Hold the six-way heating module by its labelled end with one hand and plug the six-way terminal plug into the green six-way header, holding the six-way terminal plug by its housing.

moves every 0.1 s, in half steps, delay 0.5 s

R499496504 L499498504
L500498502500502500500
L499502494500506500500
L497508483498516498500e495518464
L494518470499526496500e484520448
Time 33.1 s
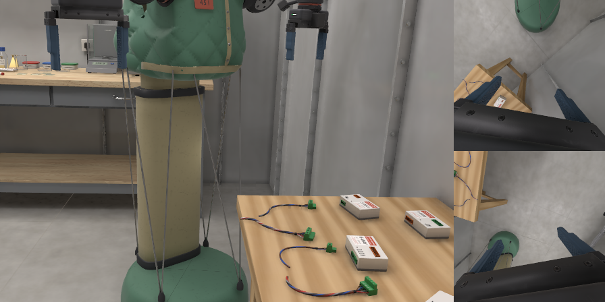C516 R440523452500600500421500438110e339433522 L554523566500600500579500561110e601372636

R499496504 L489526455499536496500e479528432
L485532444499546494500e477536422
L480538437499554494500e470542414
L473544431499560494500e464548407
L465548430499564494500e460554404
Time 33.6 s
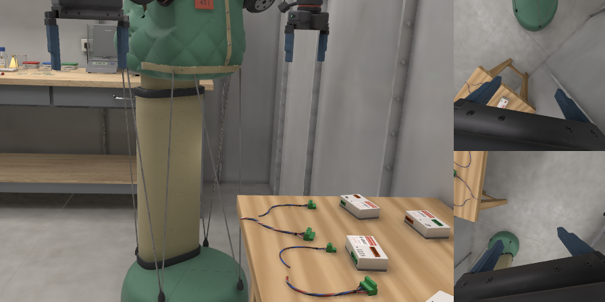C516 R440523452500600500421500439110e339433522 L554524563501600500584499554110e601373634

L458552426499568494500e456560403
L451554429499566494500e455564409
L446552434499564494500e454566413
L446548442499560494500e457562422
L449544449499556496500e459560430
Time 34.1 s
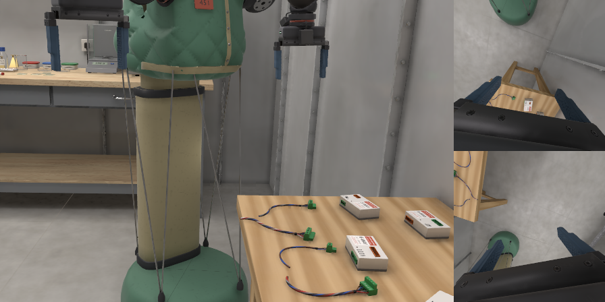C516 R440523452500600500421500438110e339432522 L547537544506600498600494503110e590383611

L453536460498546498500e464554444
L459530469498536498500e471548453
L471520480498526498500e479540465
L484510491500514498500e491530476
L495500497500506500500
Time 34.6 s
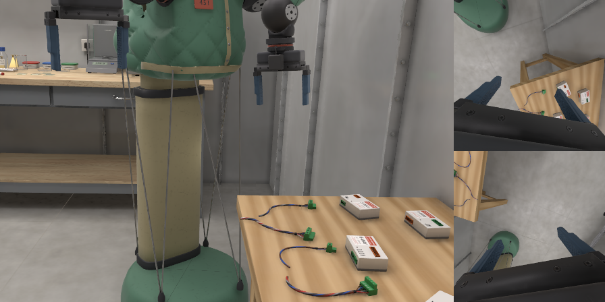C516 R440523452500600500421500438110e339432522 L533551526510599494584489447110e578396591

hold
L501498504
R499496504
hold
hold
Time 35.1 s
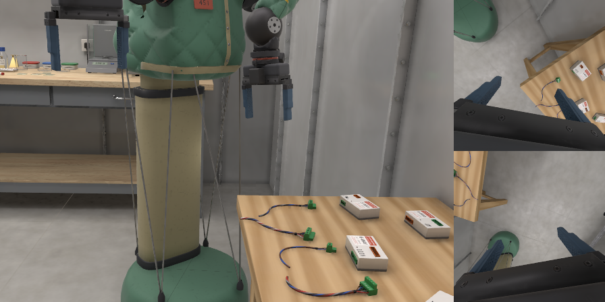C516 R440523452500600500421500439110e339432522 L526556520510599493571488431110e573402585

L499496504
L501494506
hold
hold
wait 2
R495496503
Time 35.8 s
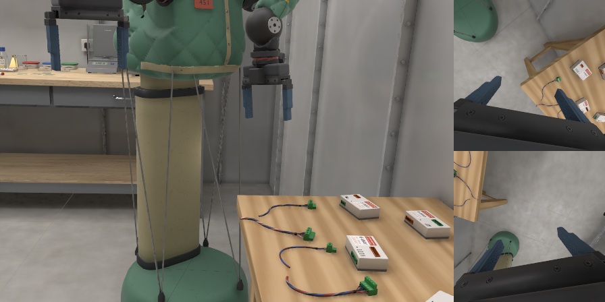C516 R440523452500600500421500439110e339432522 L526556520509599492571488431110e573402585

R491498502
R487498502
R483498503498498500500
R479500502
R475502501500498500500
R473504501500496500500e494524499
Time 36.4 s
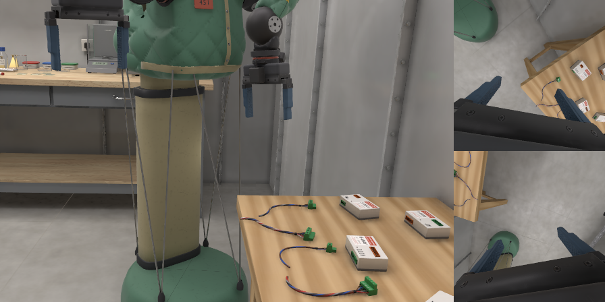C516 R440523452500600500421500438110e339432522 L527556521509599492571488431110e573401585

R471508502e489530502
R471510502500496500500e489532502
R471510502500494502500e490538500
R471514504500494502500e489536502
R474518507500494500500e492538500
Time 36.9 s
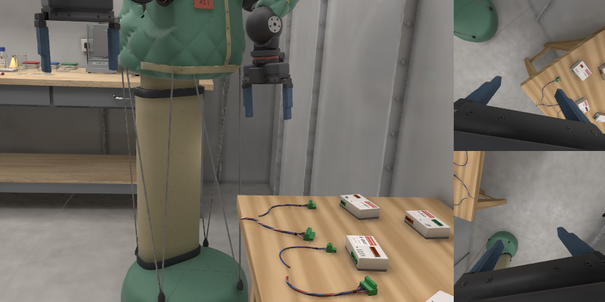C516 R435524451500600500422500437110e335437524 L526556521509599492571488431110e573401585

R478518506500492500500e489546502
R484522507500490500500e493568496
R490526508502490500500e493592494
R494526507502488500500e493602496
R503528507500488498500
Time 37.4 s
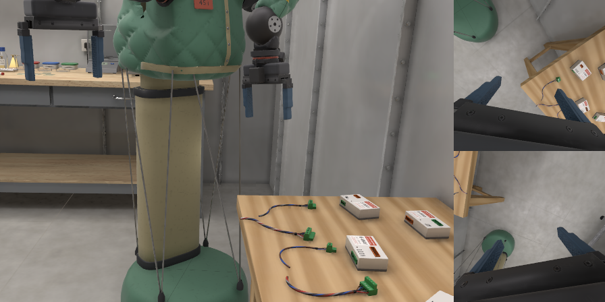C516 R428529450500600500425500434110e329449527 L526556520509599492571488431110e573402585

R513526507500486498500e504626491
R519524506500486500500
R527526506500484500500e522630482
R531526506500484500500
R536518503500484500500
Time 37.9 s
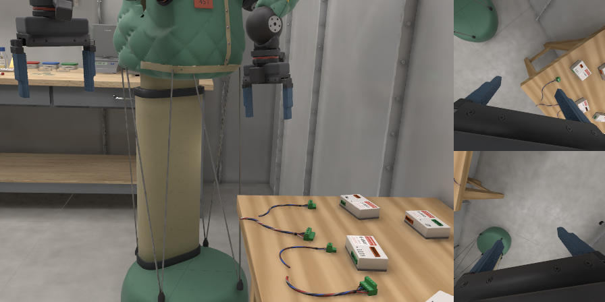C516 R425535450501600501431501428110e327458528 L527556521509599492571488431110e573402585

R540516504500486500500e537590479
R544514505498486500500e539574477
R544510505498484500500e542566476
R544510505500484500500e544566476
R544504503498486500500e546558475
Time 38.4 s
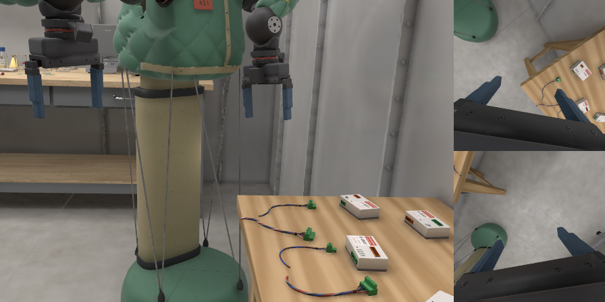C516 R431543450501600502442502419110e329480525 L526556521509599493571488431110e573402585

R542502502498488502500e544550476
R540500504498488502500e541544478
R534496503498490500500e537536481
R532496504498490500500e534532482
R525498505498492500500
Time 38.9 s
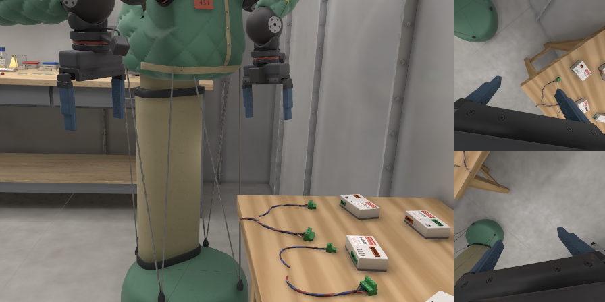C516 R443548450501600502454503411110e337496521 L527556521509599492571488431110e573401585

R518496504498494502500
R513496505
R507496504500498500500
R502496502
hold
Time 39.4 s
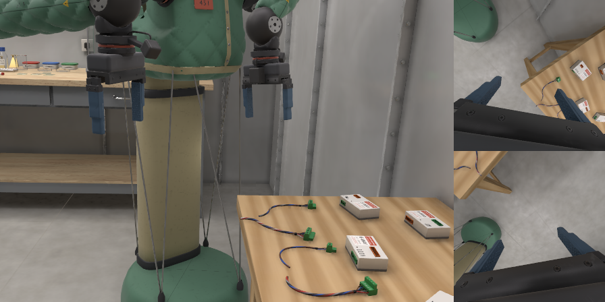C516 R453549450501600501464501407110e345504516 L527556521509599493571488431110e573401585

hold
hold
hold
hold
R499494506
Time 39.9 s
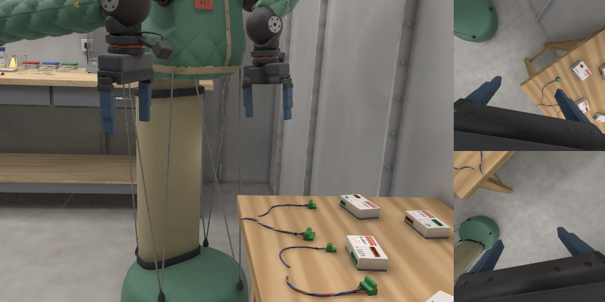C516 R456549450500600500467500406110e348506515 L527556521509599492571488431110e573401585

R499492506
hold
R501496504
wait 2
L505500495500508498500e523534488
L514506482503518496495e551560488
L526514462506534493500e582602486
R504498503 L540520443506548489494e593628486
R512500502 L551524431509558487500e575632485
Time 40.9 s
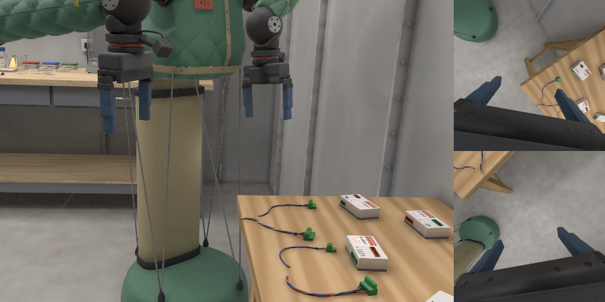C516 R456548451500600500467500406110e348506515 L527556521509599492571488431110e573401585

R524506501500500500493 L550526426509564487495e543616480
R545518501 L550526422507566485500
R567528501500500500486 L548524422504566482496
R584534501 L547524422502566482500e500582478
R594536499498500500494 L548522422499566484496e504584480
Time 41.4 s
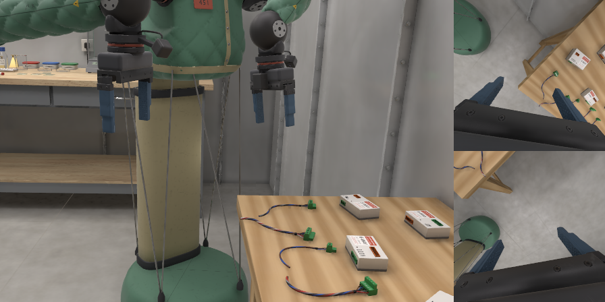C516 R456548451500600500467500406110e348506515 L532559512513599494551488415101e589418584

R600538500 L553526419497568483500
R598538499498500500494 L550522416495568483495e499576485
R594540499 L547522420493566484500e504584489
R596540499500500500494 L547522418491566484496e495570487
R594538501 L543522417489566485500
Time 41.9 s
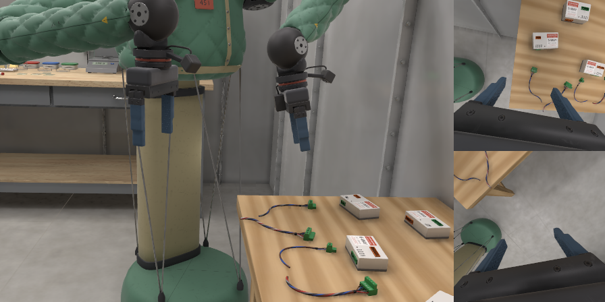C516 R470555450500600501467501406096e361517510 L545567491522597490492491401092e595439581

R594538499498500500493 L542520415487568485496e503588495
R594538499 L541522417484568487500
R596540499498500500494 L543524417484566491496
R499496504500500500500 L499496504500500500500
L512500490
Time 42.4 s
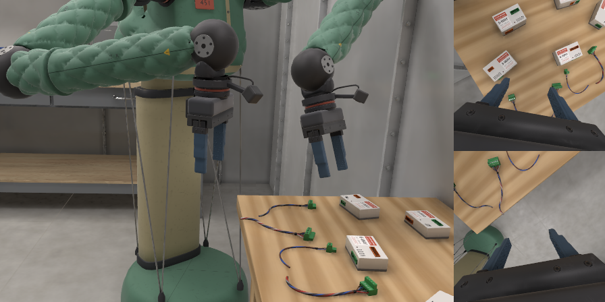C516 R497567449500600501467500406078e385531505 L559575468524593473435495424079e598455579

R480484500 L529504477
R515500505 L527524477
R502500498 L506512491
R490496500 L497496504500500500500
R492496500 L501498496
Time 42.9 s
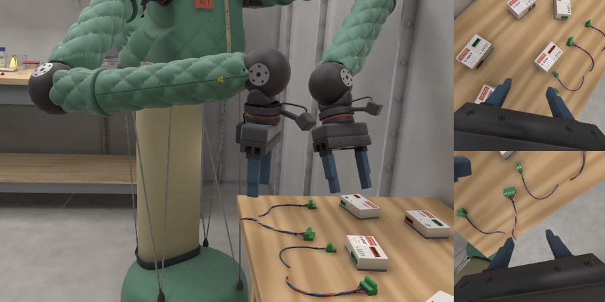C516 R514575449499600501467500406065e402537504 L562578458519589459412497453071e600464580

R499496504 L498502502
hold
Re511502498 Le478502485
Le464476478
Le449462469
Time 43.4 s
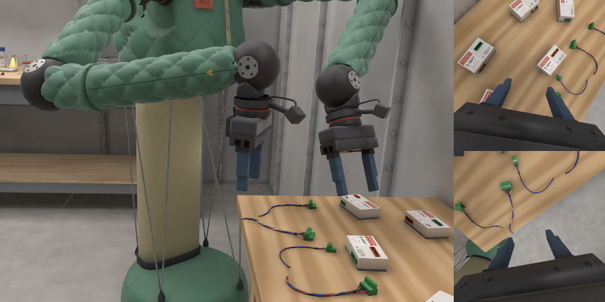C516 R512573448500600501466500406065e401536503 L567579455519590460412497453071e601467580

R497494504 L495492505e445464468
Le441468468
Le441476470
Le450490476
hold
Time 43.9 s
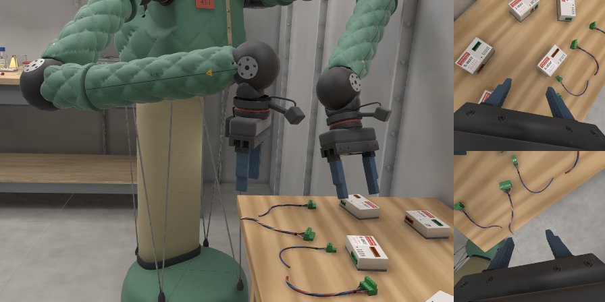C516 R513574448499600501467500406065e400536503 L568580455519590460412497452071e598463578

L504496503
hold
hold
hold
R507500504500500500497 L499498494498506500500
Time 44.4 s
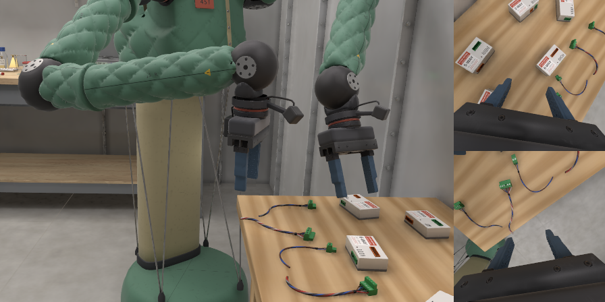C516 R512573449500600501467500406065e399536504 L567580455519590460412497452071e584448572

R522506502500500500496 L504504480496514497500e513562498
R545516501 L512512462493524496500e530596504
R566526499498500500500 L518516451491530496500e539620510
R580532500e551512500 L521516445491534496500e534634513
R584532501498500500497e592518500 L519516445491534496500e518636510
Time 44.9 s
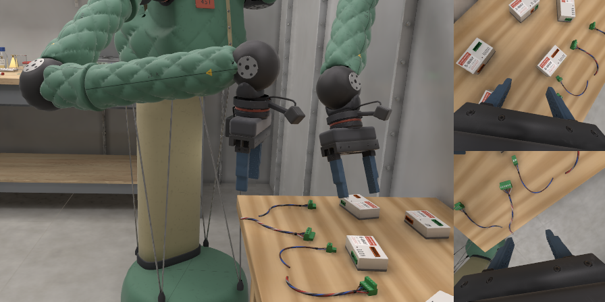C516 R512573448500600501467500406065e400536504 L567580455519590460412497452071e583447572

R576530499 L515516446489534496500e496628501
R569526502 L515512448489534496500e478608500
R547516499 L510508463493526496500
R530508502 L505502476494516499500
R512502502 L502498492494508499500
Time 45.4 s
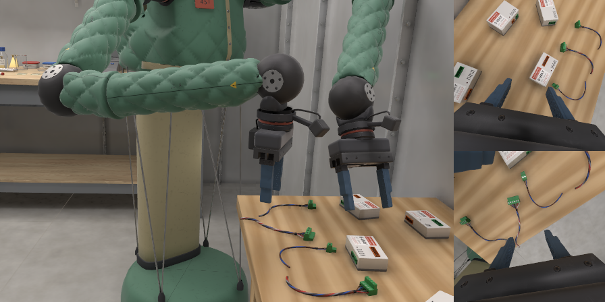C516 R526580448500600500467500406061e412538502 L570583443511587452404498474071e592466575

R505498505
hold
L499494504
L499496504500500500500
R500496502
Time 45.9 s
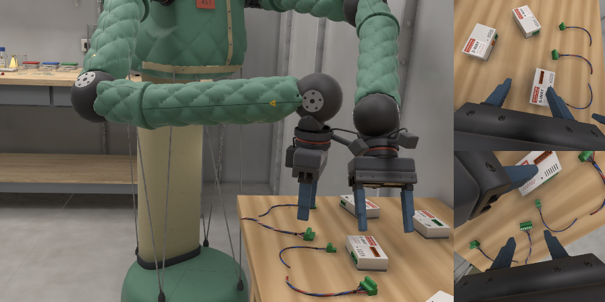C516 R541587447500600500467500406058e428542503 L574588431500584445400500499071e591485575

hold
R500496502
hold
R500496502
hold
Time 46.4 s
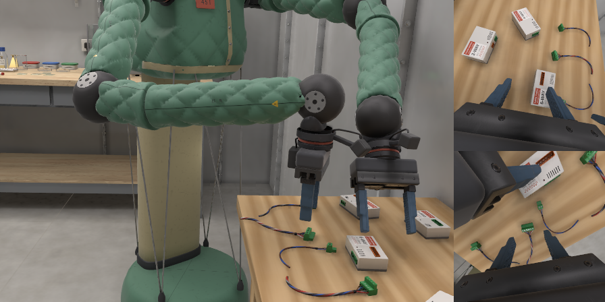C516 R542587447500600500467500406058e428542503 L574588430500583444400500500071e592485576

L499494504
R499502504500500500496
R499512506
R498528508500500500489
R496546509
R496550509
R499538506
R499520504
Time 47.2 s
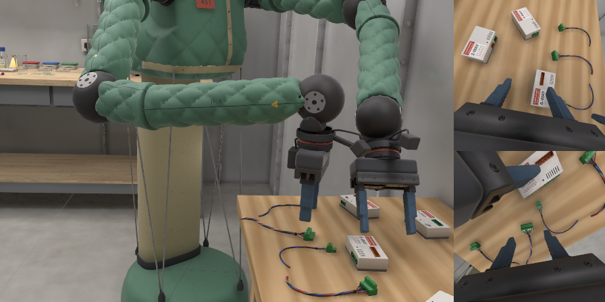C516 R542587447500600500467500406058e428542504 L574588430500583444400500500071e591486576

hold
R500498502
R500496502500500500460
R500496502500500500460
R500496502498500500460
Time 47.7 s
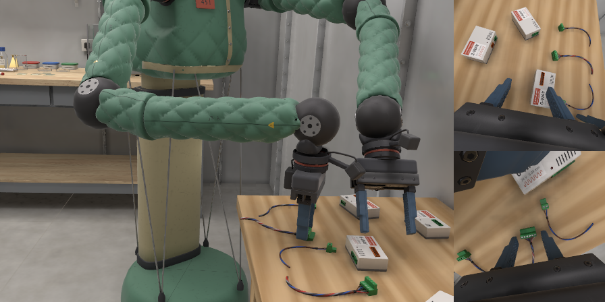C516 R541598448500600500467500406047e428546506 L574588430500583444400500500071e591486576

R500496502498500500469
hold
hold
hold
R501488504
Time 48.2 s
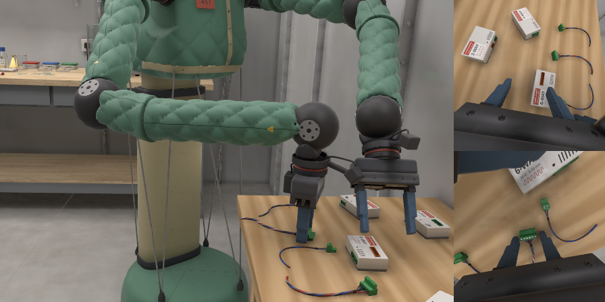C516 R541599448500600500467500406031e428546506 L574588430500583444400500500071e591486576

R501480504
R500468502
R500460502
R502462502
R502474502
hold
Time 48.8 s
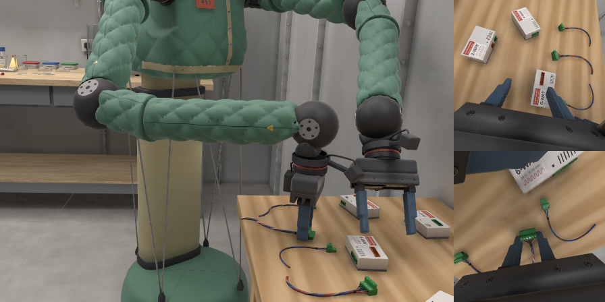C516 R541598448500600499467499406030e427546506 L574588430500583444400500500071e591486576

R499492504
hold
hold
R502496502
hold
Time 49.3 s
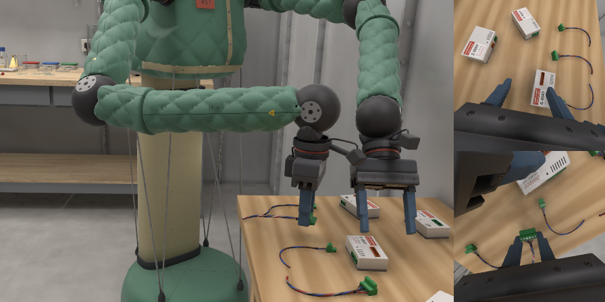C516 R541591448500600499467499406030e427544505 L574588430500583444400500500071e591486576

R498496498
R494492489500496500500
R488488471500488500500 L491494504500500500497
R481484451500482500500 L478494506
R485488432500476500500 L464498507
R498498420500472500500 L456502505500500500496
